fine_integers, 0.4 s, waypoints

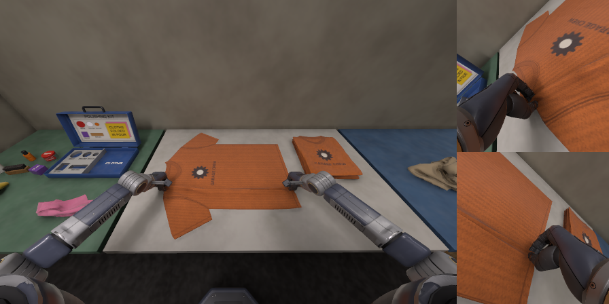R 551 -303 815, 3 0 -100, 100 0 3, 0, tips 14 45 121, 17 59 125, 4 55 124, -13 53 122, -28 55 109. L 550 310 816, 2 0 -100, -100 0 -2, 1, tips 14 -43 122, 16 -60 125, 4 -59 125, -13 -54 122, -27 -55 109. Base. Head 0 42. Camera 116 0 1450, 74 0 -67, 0 -100 0
55122,-30266,81531,22032,22106,301,0,1431,4508,12113,1664,5914,12470,382,5549,12374,-1254,5339,12179,-2772,5516,10902,54953,30997,81637,-22138,22104,-236,78,1431,-4345,12209,1626,-5967,12519,419,-5879,12525,-1309,-5380,12189,-2715,-5528,10900,0,0,0,-6,7335

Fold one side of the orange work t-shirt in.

55288,-30357,83116,22040,22099,270,0,2051,7518,10273,1966,3610,11467,458,4720,11987,-1254,5238,12179,-2772,5416,10902,55165,31060,83121,-22168,22096,-211,0,2079,-7666,10195,1999,-3627,11536,419,-4579,11925,-1292,-5238,12153,-2715,-5428,10900,-9,-4,1,-7,7332
